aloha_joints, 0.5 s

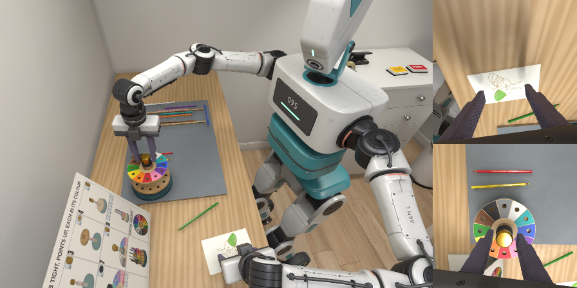R joints 104 8 -101 43 -75 94 -34, 611 -116 1004, 0 0 -100, -92 38 0, 44. L joints 68 65 -71 95 109 -79 109, 448 256 892, -6 -50 -87, 99 -12 0, 76. Torso joints 344. Base. Camera 622 487 1640, -29 -64 -71, -92 39 2
[1.191, 1.128, -1.239, 1.664, 1.901, -1.378, 1.910, 0.60, 1.808, 0.146, -1.761, 0.753, -1.304, 1.637, -0.585, 0.34, 0.344, 0.000, 0.000, 0.000]

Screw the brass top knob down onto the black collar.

[1.191, 1.127, -1.239, 1.664, 1.901, -1.378, 1.910, 0.60, 1.786, 0.154, -1.699, 0.758, -1.360, 1.657, -1.649, 0.34, 0.344, 0.000, 0.000, 0.000]
